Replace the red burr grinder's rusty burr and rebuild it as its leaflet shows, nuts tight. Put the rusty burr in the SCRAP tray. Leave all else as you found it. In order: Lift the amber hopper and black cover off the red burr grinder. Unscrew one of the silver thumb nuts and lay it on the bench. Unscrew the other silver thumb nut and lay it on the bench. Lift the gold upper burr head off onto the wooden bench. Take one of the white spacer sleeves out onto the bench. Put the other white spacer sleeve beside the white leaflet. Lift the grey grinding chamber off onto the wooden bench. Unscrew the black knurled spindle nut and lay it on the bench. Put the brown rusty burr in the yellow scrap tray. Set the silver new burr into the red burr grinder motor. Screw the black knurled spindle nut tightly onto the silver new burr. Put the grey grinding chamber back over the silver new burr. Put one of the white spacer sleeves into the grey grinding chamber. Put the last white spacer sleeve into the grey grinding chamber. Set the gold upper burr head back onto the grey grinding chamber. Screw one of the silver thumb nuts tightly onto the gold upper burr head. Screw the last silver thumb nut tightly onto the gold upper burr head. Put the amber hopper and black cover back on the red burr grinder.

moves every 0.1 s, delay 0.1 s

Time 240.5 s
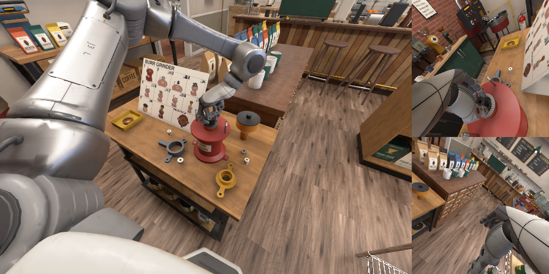C545 R625525268500600500542500591104t509490633i525612635m507613635r489613631e640519176 L505588362501600499599500516016t516465634i526432635m506432635r489453560e454507350 E525545

L498499499501558500500t502467486
L498499499501558500500t502467486m500517493e478485492
L498500499501558500500t502467486
L498500499501557499500t502467486
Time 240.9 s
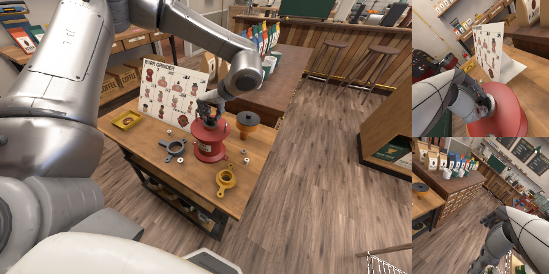C545 R625525268500600500542500591104t509490633i525612635m507613635r489613631e640519176 L505589361500600499576500435016t516465634i526433635m506432635r489453560e448500347 E525545

L498499500500557499500t502467486
L498499500500558499500t502467486
L498500500500557499500t502467485
L498500499500556499500t502467485
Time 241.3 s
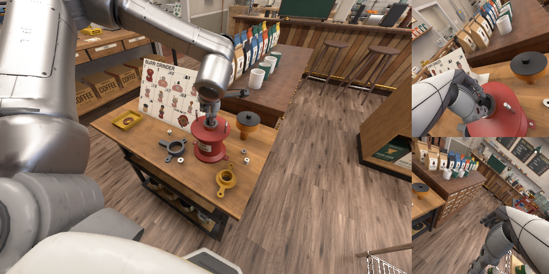C545 R625525268500600500542500591104t509490633i525612635m507613635r489613631e640519176 L505589361499600499499499400016t516465634i526433635m506432635r489453560e427500344 E525545

L498500499500554498500t502467485
L498500500500545498500t502467486e462515487
L499499500500533498500t502467486
L499499500500518498500t502467486
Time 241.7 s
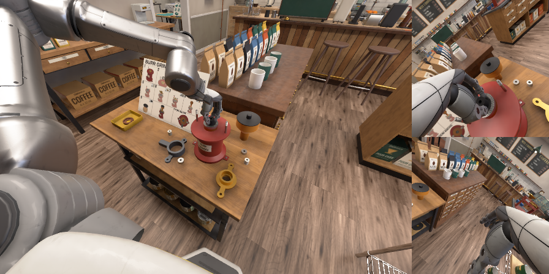C545 R625524268500600500542500591104t509490633i525612635m507613635r489613631e640519176 L505589361498600500425499434016t516465634i526433635m506432635r489453560e405507337 E525545

Lt502467486
Lt502467486
Lt502467486
Lt501476491i498511496m500512495
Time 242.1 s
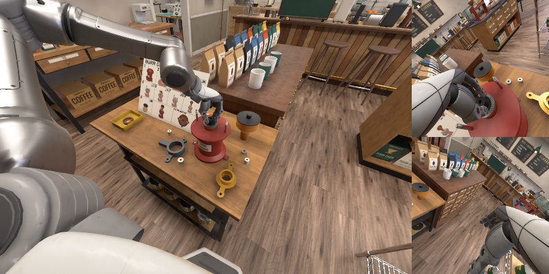C545 R625524268500600500542500591104t509490633i525612635m507613635r489613631e640519176 L505588361499600500419500441016t516465634i526433635m506432635r489453560e403508337 E525545

Lt500493498i499503499m500504499
L499499500500499500500t500501500i500499500m500499500
hold
L499499499500497500500i500499500m500499500
L499498499500485500500t500500499m500499500
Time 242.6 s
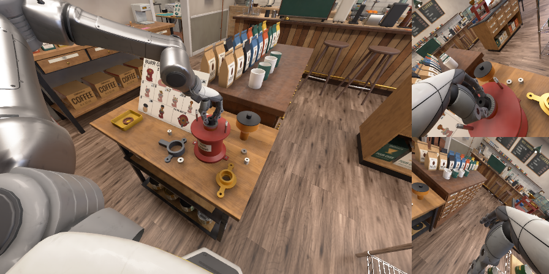C545 R625524268500600500542500591104t509490633i525612635m507613635r489613631e640519176 L505588361499600500420500440021t516468634i526431635m506431636r489453560e403508337 E525545

L500496499500471500500t500502500i500497500m500497500
L501495498500457500500t499506500i499494500m500495500r500502504e531490513
L501495498500446500500m500496500r500503507
L501497500501442501500t500503500i499498500r500503507
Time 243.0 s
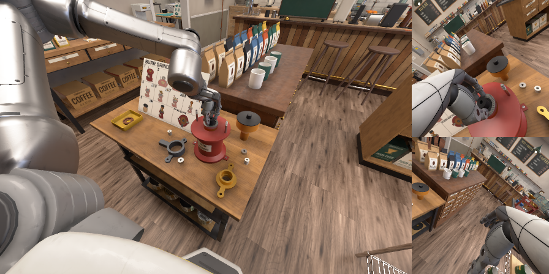C545 R625525268500600500542500591104t509490633i525612635m507613635r489613631e640519176 L505588361500600498459499409029t515471634i526426635m506427636r489455563e410505339 E525545

L501499500501442502500i500501500m500500499r500501506e566489517
L501499499501441501500i500502500r500500504e565491512
L500499499501441502500e560495509
L499499499500442502500
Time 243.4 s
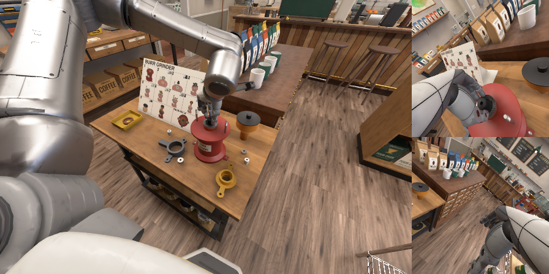C545 R625525268500600500542500591104t509490633i525612635m507613635r489613631e640519176 L505587361501600500555499416031t515473634i526426635m506426635r489457570e440500346 E525545

L499500500500442501500r500500501e540510508
L499500500500441501500e533510506
L498500500499442501500e526506503
L498500500499442501500e518505502
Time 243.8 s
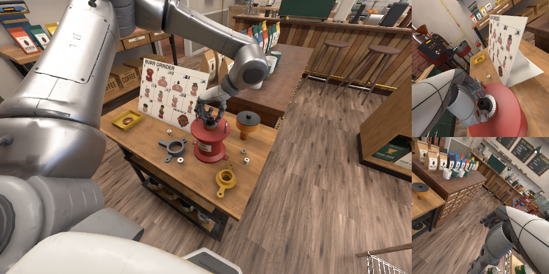C545 R625525268500600500542500591104t509490633i525612635m507613635r489613631e640519176 L505587362501600500597499478030t515473634i526426635m506426635r489457571e452503348 E525545

L499499500500441500500
L499499500500441500500e495515507
L497500500499442499500
L497500500499442499500
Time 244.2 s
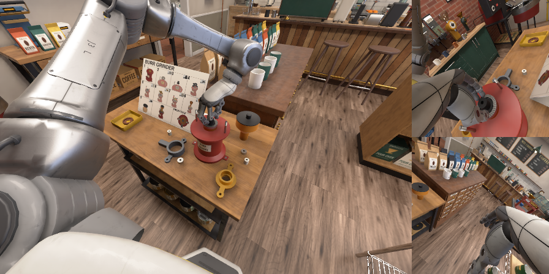C545 R625525268500600500542500591104t509490633i525612635m507613635r489613631e640519176 L505587362499600501579500561030t515473634i526426635m506426635r489457571e454506350 E525545

L497500500499441499500
L498500500500442499500
L498499500500441499500
L497499499499441498500
